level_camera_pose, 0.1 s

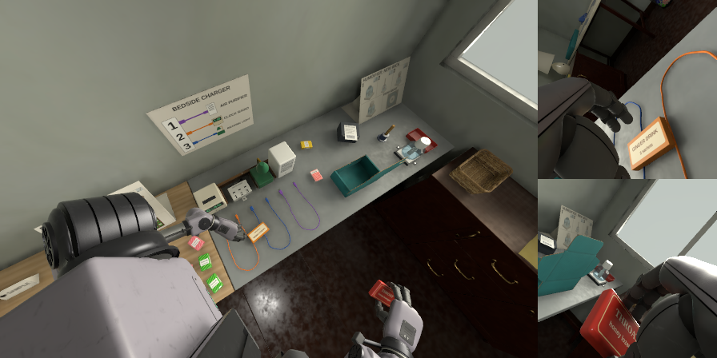R 362 653 -106, 27 90 34, 56 -44 70, 50, tips 16 14 125, 23 79 126, 5 79 126, -12 43 56, -28 40 51. L -157 892 125, 29 91 28, -77 5 63, 76, tips 15 -1 124, 25 -92 125, 5 -93 125, -11 -40 66, -27 -37 60. Base. Camera 1011, 0 91 40, 100 0 0
R590663224527590534556456570050t500500500i500500500m500500500r500500500l500500500 L461723281529591528423505563076t500500500i500500500m500500500r500500500l500500500 B500500500

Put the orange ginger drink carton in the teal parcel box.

R590663224527590534556456570035t502523496i499488498m500489498l500499501 B506507457
